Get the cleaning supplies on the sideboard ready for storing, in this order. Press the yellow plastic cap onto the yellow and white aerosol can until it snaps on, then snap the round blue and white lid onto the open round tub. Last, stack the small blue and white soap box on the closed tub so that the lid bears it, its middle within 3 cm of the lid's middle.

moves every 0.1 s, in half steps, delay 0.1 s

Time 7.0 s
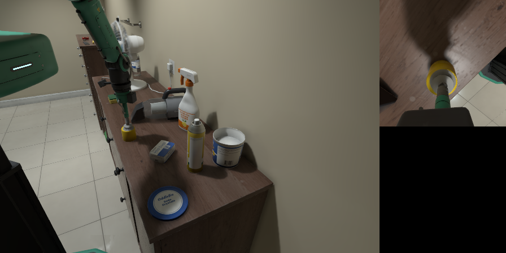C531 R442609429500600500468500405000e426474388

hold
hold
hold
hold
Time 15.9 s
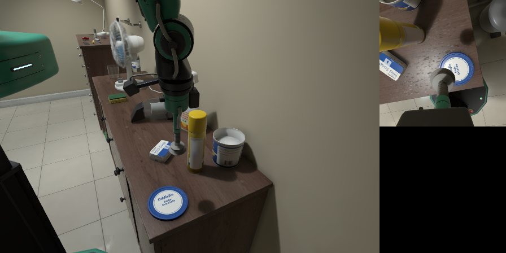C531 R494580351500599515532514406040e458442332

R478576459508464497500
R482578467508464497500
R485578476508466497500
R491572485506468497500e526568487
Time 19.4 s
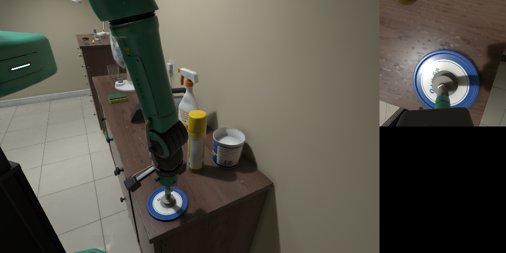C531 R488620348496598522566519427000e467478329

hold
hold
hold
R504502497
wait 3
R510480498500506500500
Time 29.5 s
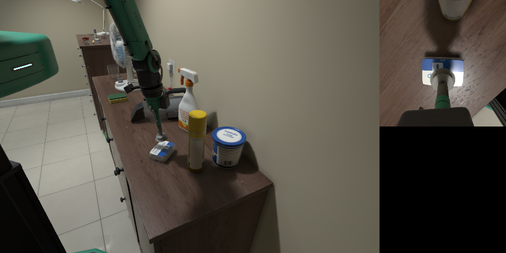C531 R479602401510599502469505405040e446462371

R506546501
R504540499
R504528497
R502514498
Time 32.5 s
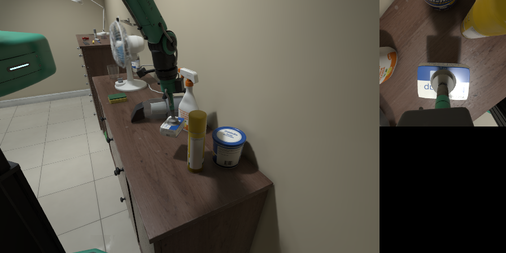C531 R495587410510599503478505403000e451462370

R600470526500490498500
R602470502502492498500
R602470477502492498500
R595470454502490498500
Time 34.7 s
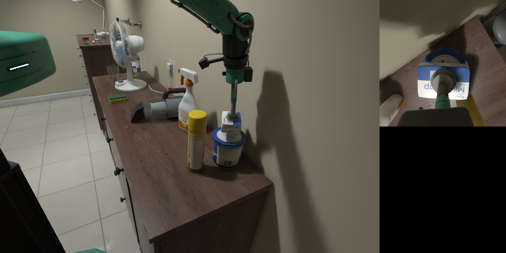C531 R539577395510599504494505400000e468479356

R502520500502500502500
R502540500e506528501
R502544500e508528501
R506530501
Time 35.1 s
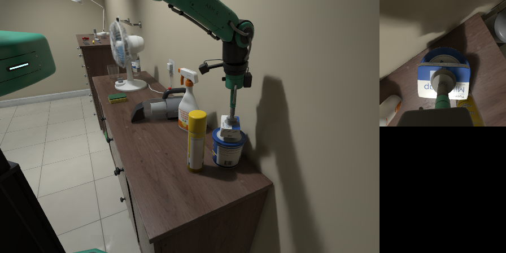C531 R539582394508600505494506400000e469483356

R504520499
R502514500
hold
hold
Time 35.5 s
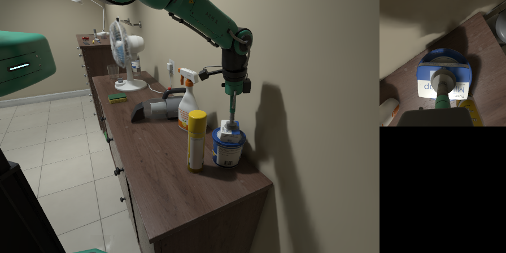C531 R539585394509599505494506400000e469486356

R500506500500500502530
R498504498
hold
hold
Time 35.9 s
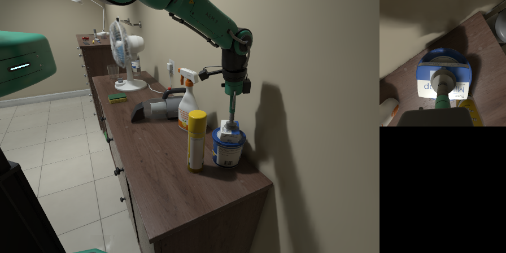C531 R539586394508600505494505400040e469486356

hold
hold
hold
hold
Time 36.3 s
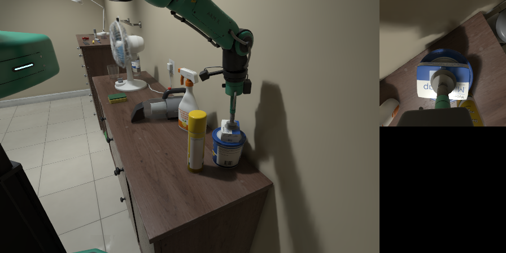C531 R539586394508600505494506400040e469484356

hold
R495480497
R493456495
R491430494
R484418491
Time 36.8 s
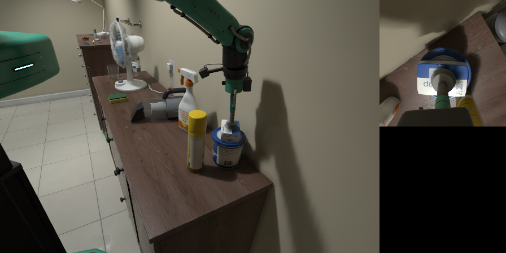C531 R538580394508600505494506400040e468475356

R479414488
R477422488
R480436489
R484452493
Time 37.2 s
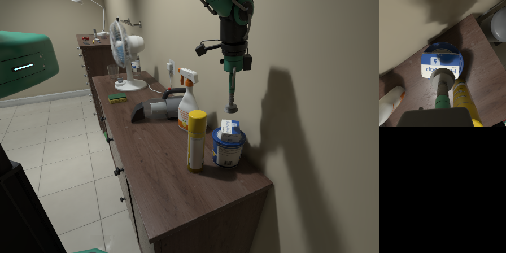C531 R535564392509599505494506400040e465459354

R489474494
hold
hold
hold
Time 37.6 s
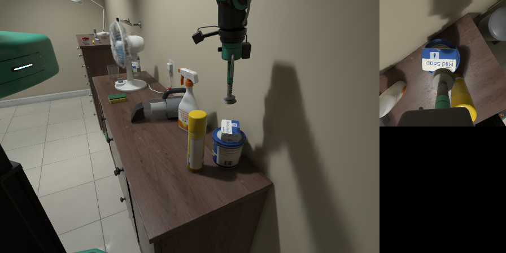C531 R533560391508600505494506400040e464456353

hold
hold
R495496497
R491494496
hold
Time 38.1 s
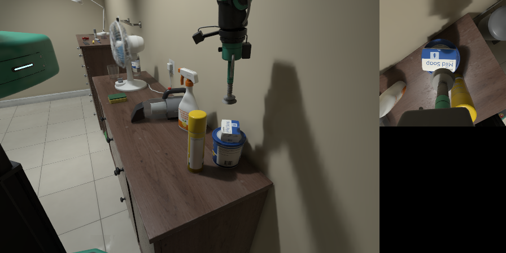C531 R533559391508600505494506400040e464455353

hold
hold
hold
hold
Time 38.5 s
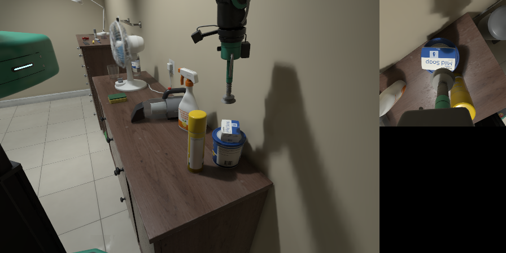C531 R532559391508600505494506400040e464455353

hold
hold
hold
hold
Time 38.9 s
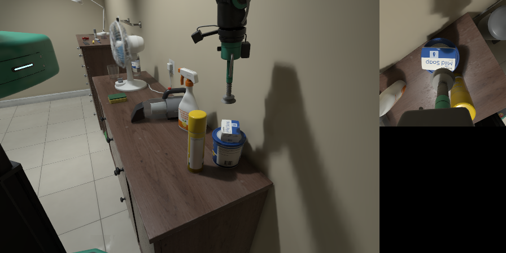C531 R533559391508600505494506400040e464455353

hold
hold
hold
hold
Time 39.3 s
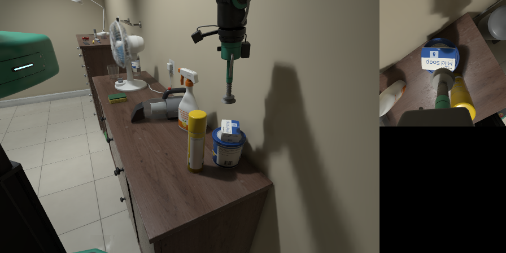C531 R533559391508600505494506400040e464455353

done
